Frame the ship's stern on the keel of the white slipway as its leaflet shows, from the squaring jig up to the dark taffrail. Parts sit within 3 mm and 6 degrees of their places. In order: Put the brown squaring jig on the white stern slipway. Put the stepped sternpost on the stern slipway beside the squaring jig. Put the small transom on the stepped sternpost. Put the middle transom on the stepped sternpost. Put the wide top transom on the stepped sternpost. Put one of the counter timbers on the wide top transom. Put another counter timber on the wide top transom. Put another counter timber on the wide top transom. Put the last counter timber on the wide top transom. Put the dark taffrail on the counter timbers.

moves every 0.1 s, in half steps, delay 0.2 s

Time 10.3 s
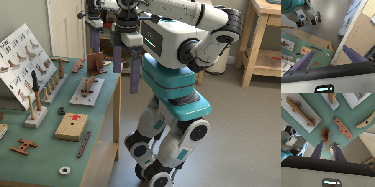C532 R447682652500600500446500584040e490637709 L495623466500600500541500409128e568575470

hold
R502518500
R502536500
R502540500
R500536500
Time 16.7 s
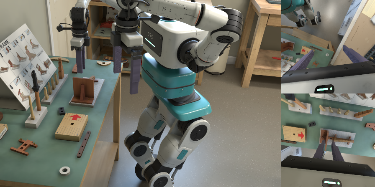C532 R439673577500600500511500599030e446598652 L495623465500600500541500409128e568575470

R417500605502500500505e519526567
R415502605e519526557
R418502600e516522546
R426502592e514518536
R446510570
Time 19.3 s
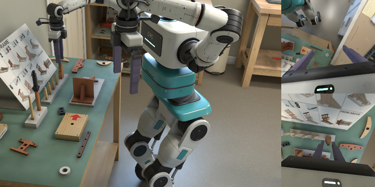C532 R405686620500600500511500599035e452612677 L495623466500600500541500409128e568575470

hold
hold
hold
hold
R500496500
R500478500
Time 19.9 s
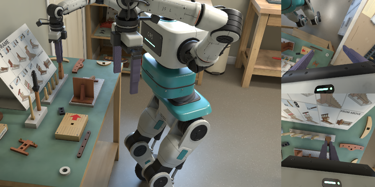C532 R405687620500600500511500599009e452612678 L495623466500600500541500409128e568575470

R503454497
R516434482
R533426464e503464487
R555432443e502460481
R573442424e498462472
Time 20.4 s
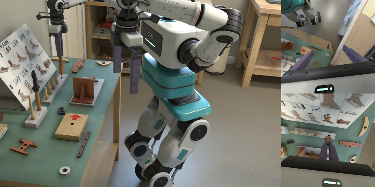C532 R408674616500600500511500599009e453607677 L495623466500600500541500409128e568575470

R582448416e494462462
R582450416e494458456
R580450416
R580452416
R573462424
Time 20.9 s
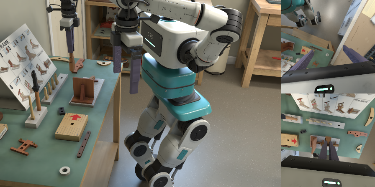C532 R429659594499600501511499599009e452596665 L495623466500600500541500409128e568575470

R562480437
R540514458498500498500
R518546480
R505564495e489516498
R500566500
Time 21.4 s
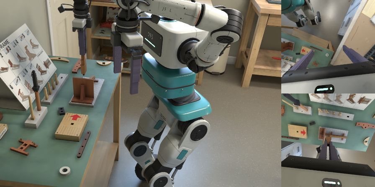C532 R443658580500600500511500599009e450591655 L495623465500600500541500409128e568575470

R500566500
R500564500
R500552500
R500538500
R500520500
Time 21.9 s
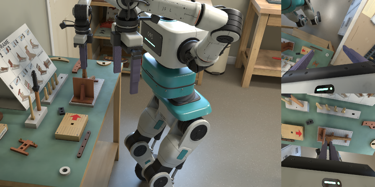C532 R443674580500600500511500599009e447596654 L495623466500600500541500409128e568575470

R500508500
hold
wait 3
R500498500
R500498502
hold
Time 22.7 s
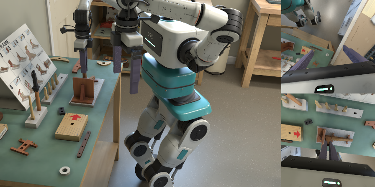C532 R443678580500600500511500599009e446598654 L495623466500600500541500409128e568575470

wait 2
R500502500
R500506502
R501510504
R500510502
R500510500
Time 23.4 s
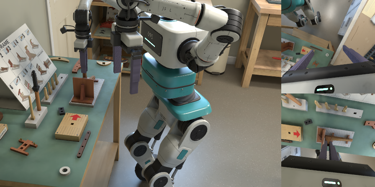C532 R443679580500600500511500599009e446599654 L495623466500600500541500409128e568575470

R500510500
R500510500
R500510500
R500512500
R500512500
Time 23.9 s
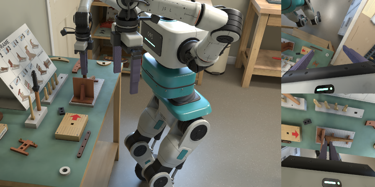C532 R443682581500600500511500599009e446600654 L495623466500600500541500409128e568575470

R500508500
hold
hold
R500500500
hold
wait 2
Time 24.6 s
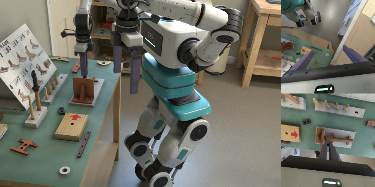C532 R443683581500600500511500599009e445600654 L495623466500600500541500409128e568575470

R500500500500500500515
hold
hold
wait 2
R500482500
R500460502
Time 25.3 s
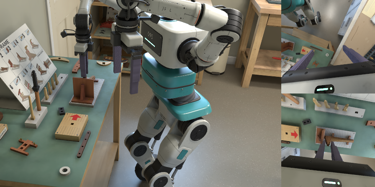C532 R443683581500600500511500599024e446600654 L495623466500600500541500409128e568575470

R503438514500494500500
R505424530500484500503
R509446568500466500500
R515484605500446500514
R518518625500438500500
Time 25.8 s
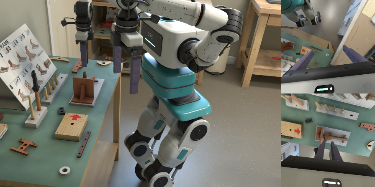C532 R444668588500600500497500600024e450597664 L495623465500600500541500409128e568575470

R516536628502436500515e555562619
R518546625504436499500
R518550625502436500514
R518552625502436500500
R518552625502438500513
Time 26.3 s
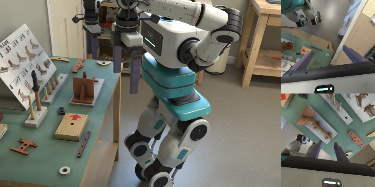C532 R448676618499600499447500585063e462611689 L495623465500600500541500409128e568574470

R518552625504438499500
R518552625504436499514e629594545
R517552623502436500500e634572529
R517552623502438500511e633532519
R516548617504442501500e622490514
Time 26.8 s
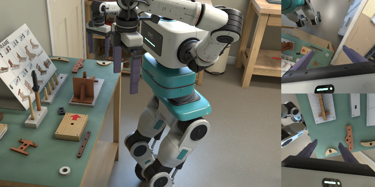C532 R453689652500600499408501540094e494638710 L495623466500600500541500409128e568575470

R515544605504450501500e597482505
R510540574504466501500
R504538538502482500500
R501526512
hold
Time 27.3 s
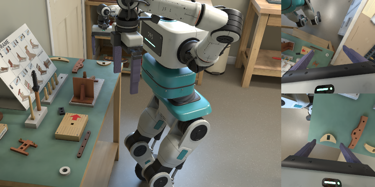C532 R457703677500600499400500496105e523640712 L495623466500600500541500409128e568575470

R500500502
hold
R500502500
R498516500
R498532500500498500500
R498540500e502506500
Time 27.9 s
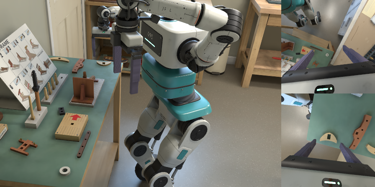C532 R457704678500600500400500496105e523640712 L495623466500600500541500409128e568575470

R498540500
R498532500500500502500
R500524500500500502460
R500512498500500500460
R500504500500500500460
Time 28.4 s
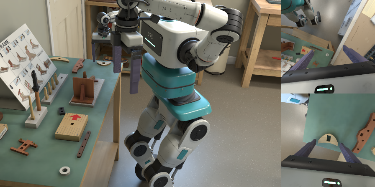C532 R456714678500600500400500495105e523640712 L495623466500600500541500409128e568574470

hold
R500500500500500500460
R500500500500500500490
R500498500500500500490
R500480498500500500490
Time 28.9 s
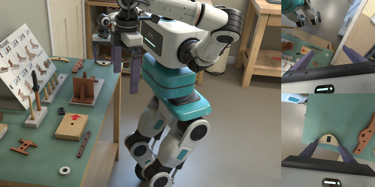C532 R456715678500600500400500495087e523640712 L495623466500600500541500409128e568575470

R501456494
R496442466500502500500e478502501
R490438430e443498503
R484442401500504498500e408490502
R484452383500506498500e382476496
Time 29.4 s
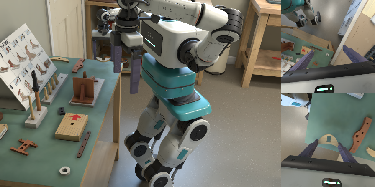C532 R456705673499600500400499496087e522640713 L495623466500600500541500409128e568575470

R485458376500506500500e367464483
R484458374498506500500
R482458373498506500500
R482458373498506498500
R482458373498506498500
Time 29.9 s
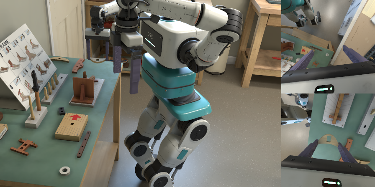C532 R451691638500600501400500502087e481629705 L495623466500600500541500409128e568574470

R481456371496506501500e392438403
R481456371496506501500e408436394
R482458373498508500500
R483462381498506500500
R485466395496504501500
